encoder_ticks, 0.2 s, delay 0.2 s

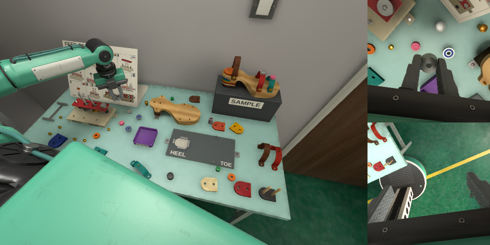R joints 148 61 -120 97 -62 108 -147, 495 -413 522, 0 0 -100, 0 -100 0, 110. L joints 39 84 -47 105 83 -84 69, 473 542 147, 0 0 -100, 76 -65 -1, 24. Torso joints 676. Base. Head 27 52. Camera 121 35 660, 55 28 -79, 46 -89 0
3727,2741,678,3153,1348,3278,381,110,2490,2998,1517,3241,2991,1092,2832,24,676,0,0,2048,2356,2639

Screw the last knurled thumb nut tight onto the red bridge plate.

3726,2740,678,3152,1347,3277,381,110,2450,3095,1507,3147,3070,1166,2696,0,676,0,0,2048,2355,2639
